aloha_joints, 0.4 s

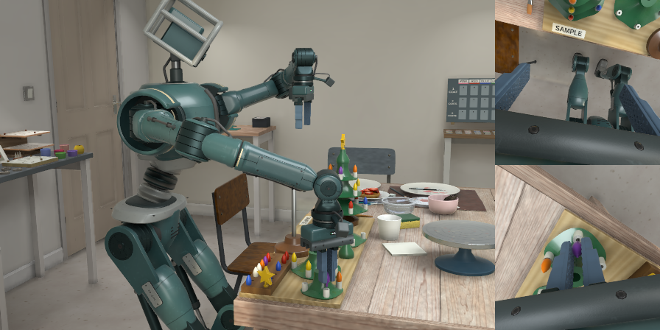R joints 88 44 -111 61 -80 70 -120, 564 -374 67, 0 1 -100, -70 -71 -1, 12. L joints 111 55 -82 115 113 -107 65, 369 219 345, 0 -1 -100, 1 -100 1, 110. Torso joints 371. Base. Camera 787 -1558 535, -32 93 -18, 95 32 -2
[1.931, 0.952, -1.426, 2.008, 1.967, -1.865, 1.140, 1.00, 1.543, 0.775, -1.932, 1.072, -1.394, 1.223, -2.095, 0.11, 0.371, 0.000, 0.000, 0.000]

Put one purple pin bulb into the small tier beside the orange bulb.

[1.931, 0.952, -1.426, 2.008, 1.967, -1.865, 1.140, 1.00, 1.521, 0.766, -1.932, 1.056, -1.395, 1.206, -2.101, 0.07, 0.371, 0.000, 0.000, 0.000]
